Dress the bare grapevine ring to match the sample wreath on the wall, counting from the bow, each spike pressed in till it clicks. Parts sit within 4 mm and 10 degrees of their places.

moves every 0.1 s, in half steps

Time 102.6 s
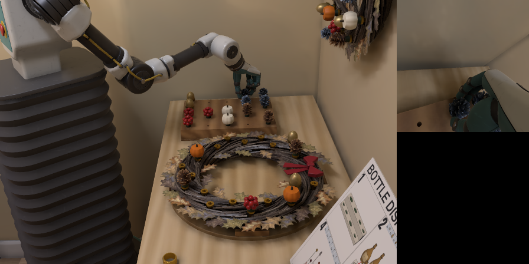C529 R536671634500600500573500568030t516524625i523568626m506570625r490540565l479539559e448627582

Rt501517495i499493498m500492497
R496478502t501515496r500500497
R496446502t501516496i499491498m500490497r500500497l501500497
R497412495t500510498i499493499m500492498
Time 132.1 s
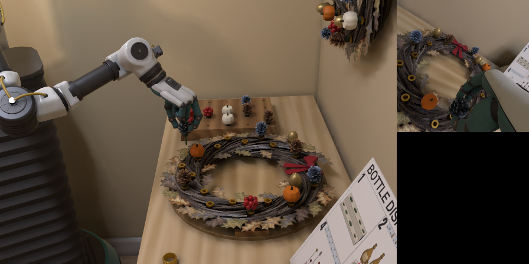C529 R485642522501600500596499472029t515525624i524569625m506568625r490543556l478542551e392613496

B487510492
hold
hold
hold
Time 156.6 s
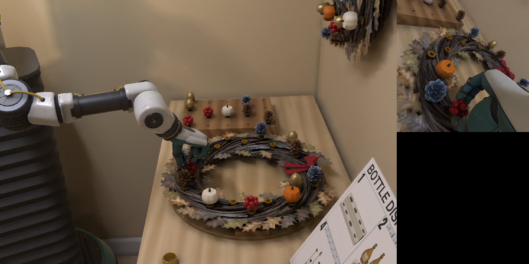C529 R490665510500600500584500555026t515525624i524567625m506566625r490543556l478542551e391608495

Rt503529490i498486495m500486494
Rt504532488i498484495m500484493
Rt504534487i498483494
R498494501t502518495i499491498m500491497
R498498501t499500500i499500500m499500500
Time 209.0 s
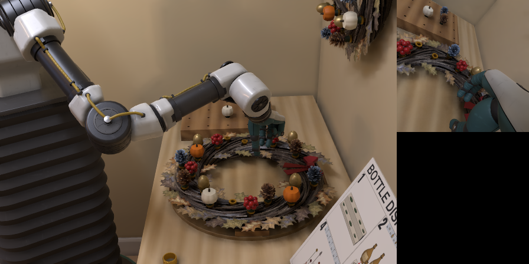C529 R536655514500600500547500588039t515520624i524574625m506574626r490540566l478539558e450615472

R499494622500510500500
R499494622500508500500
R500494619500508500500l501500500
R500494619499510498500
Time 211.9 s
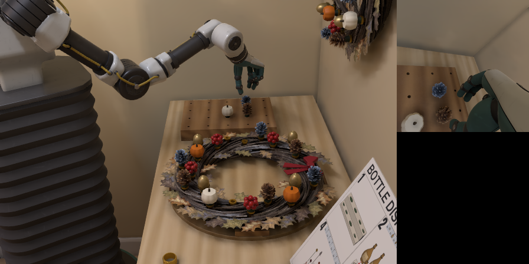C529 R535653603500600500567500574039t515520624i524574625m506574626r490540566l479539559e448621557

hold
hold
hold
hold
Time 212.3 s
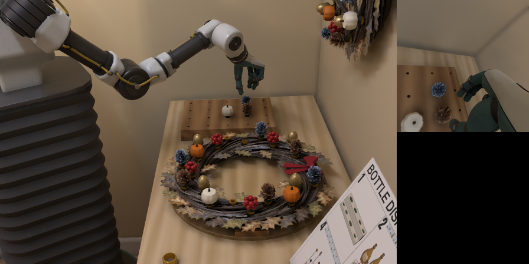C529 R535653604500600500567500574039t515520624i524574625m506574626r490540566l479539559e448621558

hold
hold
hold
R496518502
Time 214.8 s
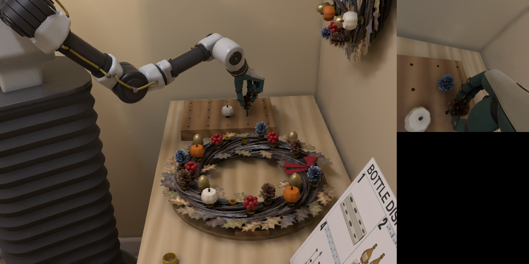C529 R535662603500600500565500576027t515525624i524567626m506568625r490540561l479540556e447623556

R483402464500474500500r500500497l500500498
R470422435500468500500
R460454408500464500500r500501497l500501498
R454478396500462500500
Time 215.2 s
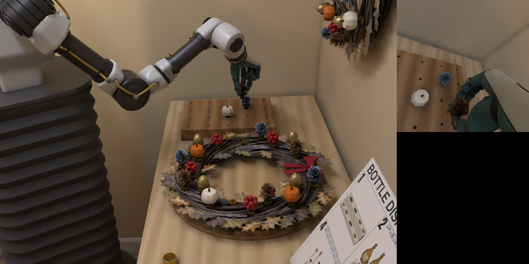C529 R530649591501600500549499587027t515525624i524567626m506568625r490541559l479540553e449625548

R452494392499462503500
R451502390499462503500r499501498l500501498
R452504392499462503500
R453508394501462502500
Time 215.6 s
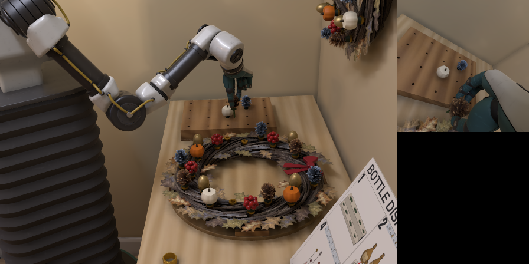C529 R522649570501600500526500596027t515525624i524567626m506568625r490542556l478541551e448630526

R457512407501462502500t502517496r500502499
R465518426501462502500
R476516454501470502500
R487508477
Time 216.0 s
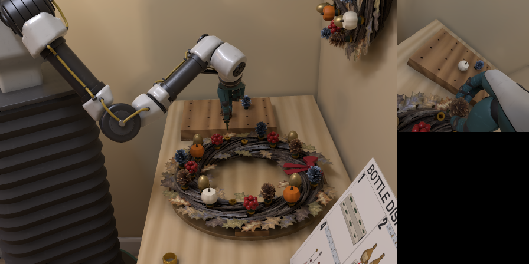C529 R516652558500600501505499600027t516525624i524567626m506567625r490543556l478541551e448629507

R495502494498494501500
hold
hold
R500510500
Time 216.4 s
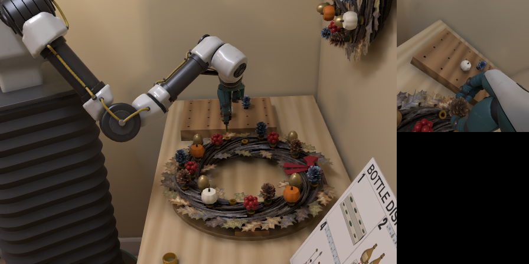C529 R516653557500600500503500600027t516525624i524567626m506567625r490543556l478541551e448629506

R501526497
R499538498i498491497
R498538501
R498538501
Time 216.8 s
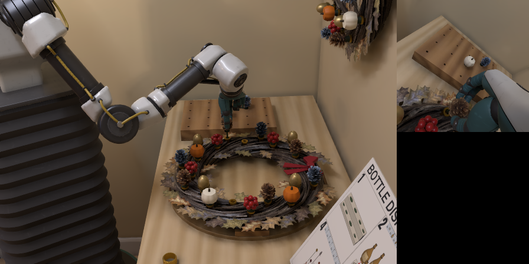C529 R516660557500600500504500600027t516525624i524567625m506567625r490543556l478541551e446630507

R498536501
R498524501
hold
hold
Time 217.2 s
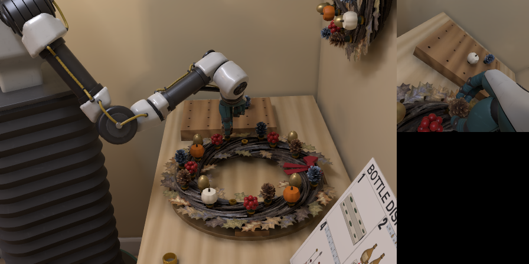C529 R517664557500600500504500600027t516525624i524567625m506567625r490543556l478541551e445631508

hold
R496500500t500509498i499495499m500496499
Rt499500500i500499500m500499500
R496494502t500498500i500502500m500502500
R495486503t500496500i500504500m500504500
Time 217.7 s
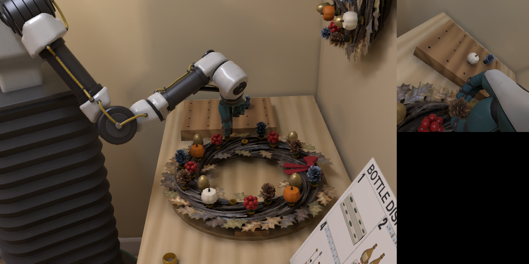C529 R516664557500600500504500600031t515523625i524569625m506569626r490543556l478541551e445631508

Rt501496500i500504500m500504500
hold
Rt500499500r500500503l501498502
Ri500501500r500497506l500498505
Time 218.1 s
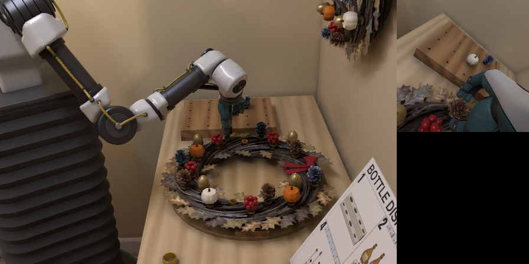C529 R516663557500600500504500600037t516520624i524572625m506572626r490543557l479540552e445631508

Rr500498504l501498505
Rt499506500i500495500m500494500r500498508l500499507
Rt499511500
Rt500505500i500495500m500494500l500500503
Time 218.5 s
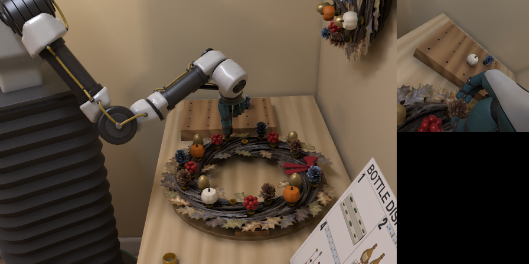C529 R516663557500600500504500600029t515525625i524568626m506569626r490540566l478539560e445631508

R498496501t500499500i500495500m500500499r500500501
Rt501508498i499496499m500495498
Rt502523493i499491497m500489495r500500497l501501498
Rt503533488i498487495m500484494
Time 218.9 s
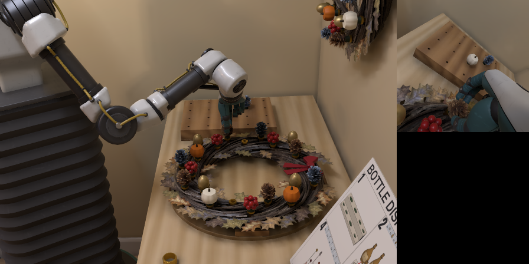C529 R516663557500600500504500600026t515526624i524566625m506568625r490540565l479539559e445631508

Rt502526491i498489496m500487495r500500497l501500497
R496502502t502525492i498489497r500500497l501500497
R496512502r500500497
R496518502r500500497l500500498
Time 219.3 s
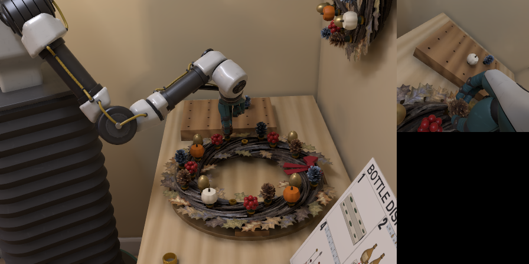C529 R516663557501600500504500600026t515527624i524567625m506568625r490540561l479539555e445631508

R496522502t502528490i498487496m499486495r500500497l500500498
R498522501t503531488i498485495m499484494l500500498
R498522501t504535486i498484495m499483493r500501497l500501498
R498514501l500501498
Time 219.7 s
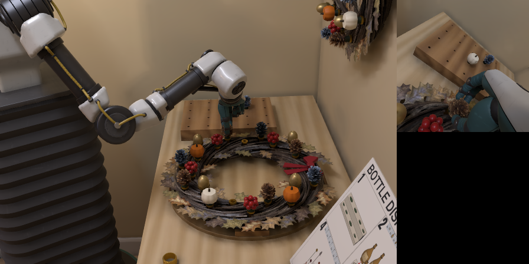C529 R516664557501600500504500600025t515527624i524566625m505567625r490541558l479540553e445631509

R498502501
R496492502r499501499l500501499
R496486502
R496486502
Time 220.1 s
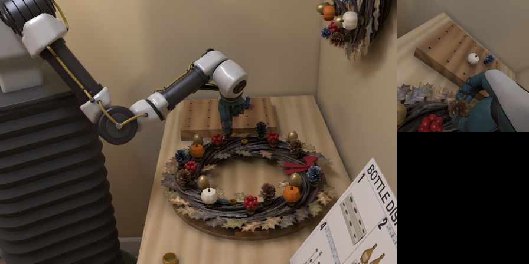C529 R516663557500600499503501600025t515528624i525566625m505568625r490542557l478541552e445631508

R497486503t504533486i497483494m500482493r500501499l500501499
hold
hold
hold
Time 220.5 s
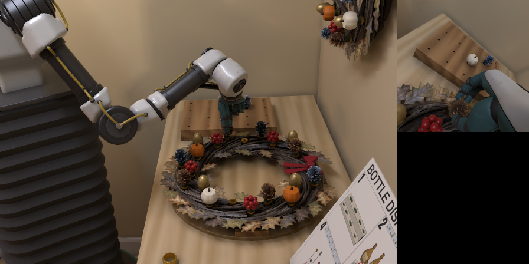C529 R516662557500600499503501600024t515528624i525566625m505568625r490542556l478542551e445631508

R498496501t503526491i498488496m500486495r500501500
R498498501t501509498i499496499m500495499r500501500
Rt500499500i500501500m500501500r500499500
R496492502t500497500i500503500m500503500r500499500
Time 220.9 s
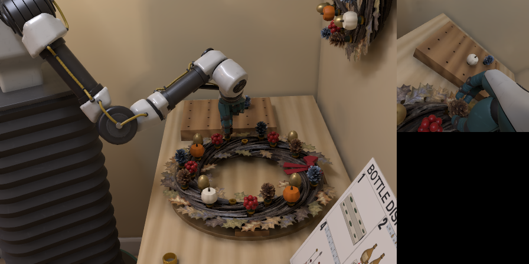C529 R516663557500600500503500600028t515526624i525568625m505569626r490542556l478542551e445631508

R497470503t500495500i500505500m500504499
R499450512500502500500t500492500i499507500m501507499r500499504l500498504
R501454546500504500500t500494500i499505500m501504499l500499503
R503476582500508500500t500497500i499502500m501501500r500499507l501498506
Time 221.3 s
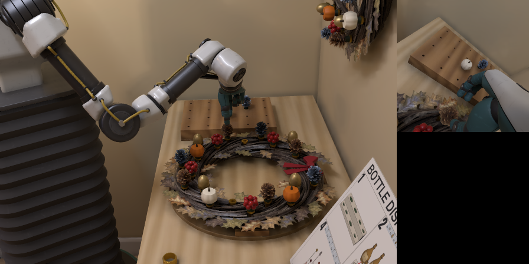C529 R516656562500600500505500600041t515519624i524574625m506575625r490541560l478541554e447630510

R504494608500510500500r500499505
R505498615500510500500r500499504l500500503
R505500615500510500500r500500502l500500502
R504500613500510500500r500500502l500500502
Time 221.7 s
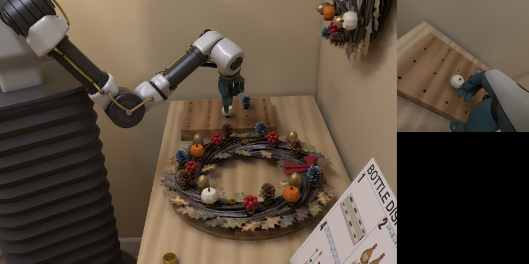C529 R518656583500600500512500599040t515519624i524574625m506574625r490540564l478540558e446631533

R504502608499510498500l501499502
R503504602499510498500
R502508585499512498500
R501512564501510497500
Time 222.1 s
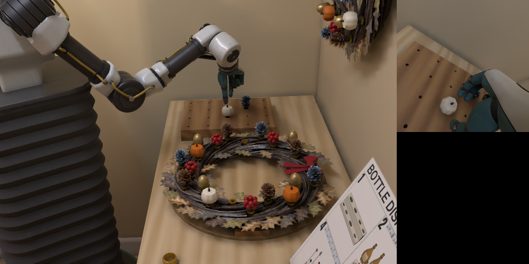C529 R518658601500600500519500598040t515519624i524574625m506574625r490540566l479539559e445627550

R499510536501508497500
hold
hold
R497496499500500500500
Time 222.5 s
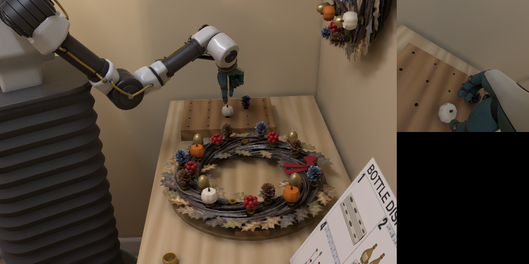C529 R519659604500600500521500598040t515519624i524574625m506574625r490540566l479539559e444626553

hold
R498508501t500497500i500503500m500503500
R498528501
R498544501t500498500
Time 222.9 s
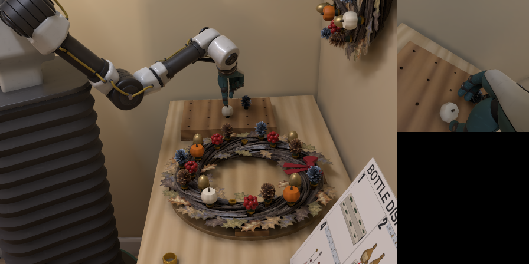C529 R519663604500600500521500598044t515517624i524576625m506576625r490540566l479539559e444627553

R496548502
R498540501
R496532502
R497520499
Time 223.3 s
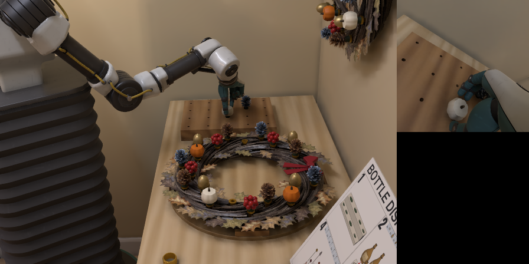C529 R519671604500600500521500598045t515517624i524577625m506577625r490540566l479539559e443627552

hold
R498500501
hold
hold
Rt500506500i500494500m500494500
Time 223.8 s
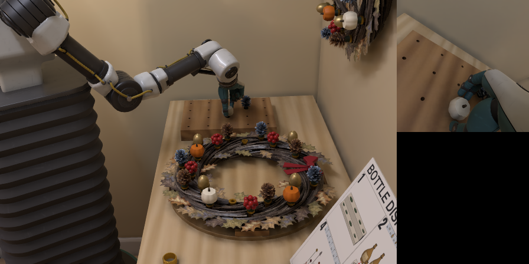C529 R519671604500600500521500598045t515517624i524577625m506577625r490540566l479539559e443628552

Rt501504500i500499500m500499500
Rt501515498i499494499m500494498r500500498l500500499
Rt500504500i500495500m500495500r500500501l500500501
Rt500498500i500499500m500496500r500500501
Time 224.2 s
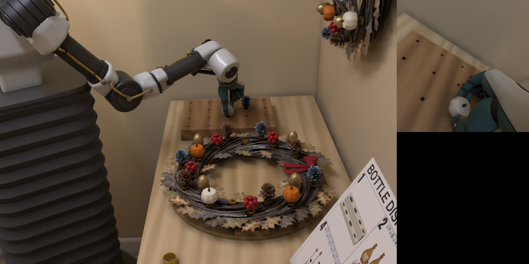C529 R519671604500600500521500598035t515523624i524573625m506573625r490540566l479539559e443628552

Rt501509498i500495499m500495499r500501500l500500499
Rt502525493i499490498m500491497r500500497l500500497
Rt504536487i498485496m500487495l501500497
R497492499t503533488i498485496m500486495r500500497l501501497
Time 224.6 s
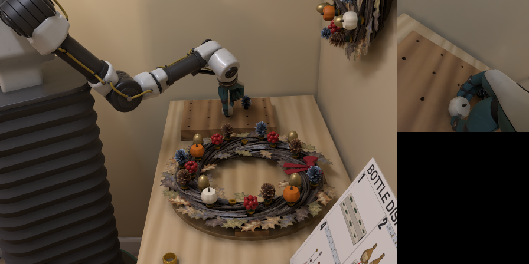C529 R519671604500600500521500598032t516525624i524572625m506572625r490540563l479539557e443628552

R497464499t503533488i498482495m500483494r500500497
R497432499r500500497l501500498
R499402489r500500497l500500498
R503396472r500500497l500500498
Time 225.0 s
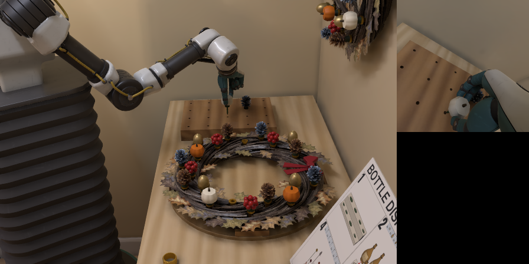C529 R519659603500600500521500598032t515525624i524572625m507572625r490540560l479540554e443627552

R509412439
R514440407r500501497l500501498
R518472386
R520490381
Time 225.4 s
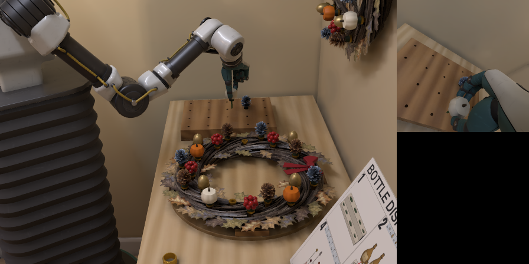C529 R522649586501600500521500598032t515525624i524572625m507572625r491541557l479541552e449628541

R519500379r499501499l500501499
R519502379
R518504382
R517506389r500502499
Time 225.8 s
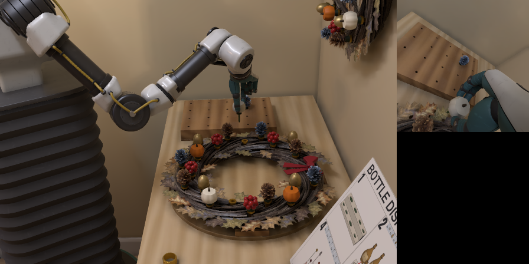C529 R526650563500600500521500598032t515525624i524572625m507572625r490542557l478542551e452627519

R513512406
R510516431
R505512463
hold
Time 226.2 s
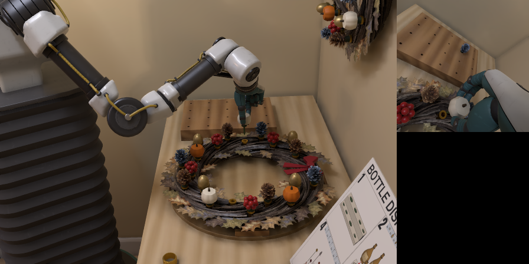C529 R529653551500600500521500598032t515525624i524572625m507572625r490543556l478542551e453625506

R497498499
hold
hold
R498512501
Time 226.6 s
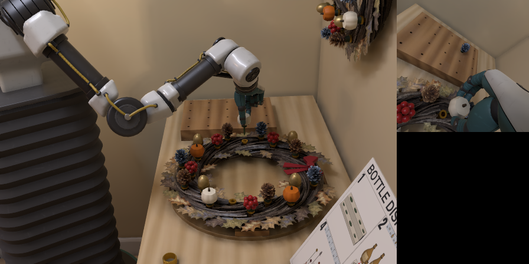C529 R529653551500600500521500598032t515525624i524572625m507572625r490543556l478542551e453625505

R499526503
R499538503
R499538503
R498538501
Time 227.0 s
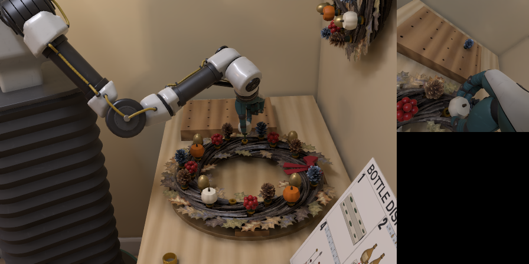C529 R529661551500600500521500598032t515525624i524572625m507572625r490543556l478542551e452626507

R496538502
R498534501
R498532501
R498524501
